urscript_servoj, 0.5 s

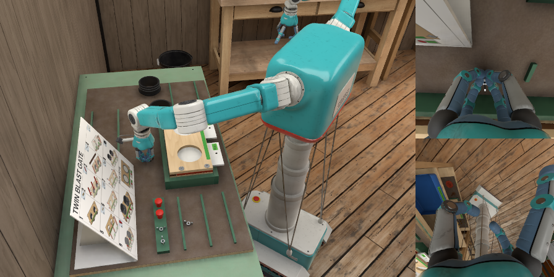R joints 26 107 -19 134 -73 83 51, 288 -399 213, 0 0 -100, -99 11 0, 27, tips 0 -20 111, 96 0 108, 0 21 111, -95 0 110. L joints 66 81 -90 85 -82 62 16, 442 513 32, -1 1 -100, 100 0 -1, 3, tips 0 7 123, 7 0 123, 0 -9 124, -8 0 124. Torso joints 482. Base. Camera -357 1322 1135, 40 -63 -67, -84 -55 2
servoj([0.4589, 1.8680, -0.3348, 2.3384, -1.2784, 1.4405, 0.8839]) # right
rq_move(200) # right
set_thumb([0.000, -0.020, 0.111]) # right
set_index([0.096, 0.000, 0.108]) # right
set_middle([0.000, 0.021, 0.111]) # right
set_ring([-0.095, 0.000, 0.110]) # right
servoj([1.1457, 1.4097, -1.5684, 1.4891, -1.4326, 1.0743, 0.2863]) # left
rq_move(250) # left
set_thumb([0.000, 0.007, 0.123]) # left
set_index([0.007, 0.000, 0.123]) # left
set_middle([0.000, -0.009, 0.124]) # left
set_ring([-0.008, 0.000, 0.124]) # left
set_torso([0.482])
set_base([0.000, 0.000, 0.0000])

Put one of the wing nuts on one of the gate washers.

set_thumb([0.000, -0.021, 0.111]) # right
set_index([0.096, 0.000, 0.109]) # right
set_middle([0.000, 0.020, 0.111]) # right
set_ring([-0.097, 0.000, 0.108]) # right
servoj([1.1445, 1.4034, -1.5663, 1.4712, -1.4281, 1.0765, 0.2735]) # left
rq_move(255) # left
set_thumb([0.000, 0.006, 0.122]) # left
set_index([0.004, 0.000, 0.122]) # left
set_middle([0.000, -0.003, 0.121]) # left
set_ring([-0.002, 0.000, 0.121]) # left
set_base([0.000, 0.000, -0.0002])
